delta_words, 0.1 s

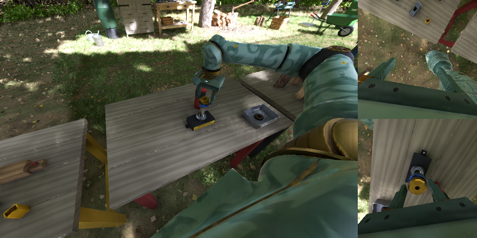R 122 361 440, 1 100 0, -84 1 55, 56. L -535 85 -151, 0 100 0, 83 0 56, 110. Base. Head -34 49. Camera 532, 0 75 66, 100 0 0

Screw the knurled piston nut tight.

R right 0 ccw 31 L right 0 B500500500
